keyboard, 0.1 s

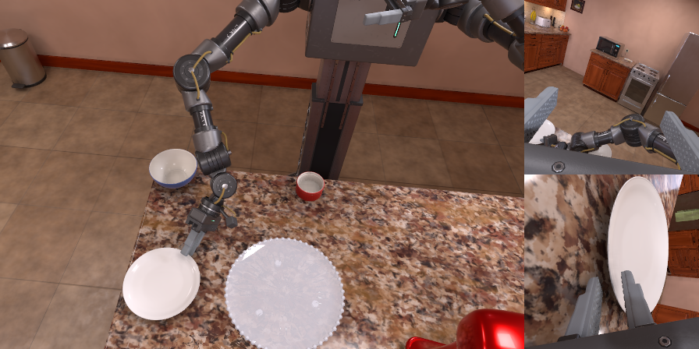R -165 931 490, -44 57 -69, -31 -82 -48, 22. L 215 346 758, -97 7 -23, -24 -12 96, 110. Camera 956, 3 77 64, 100 -4 0

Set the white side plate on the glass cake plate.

R> a3 r1 s3
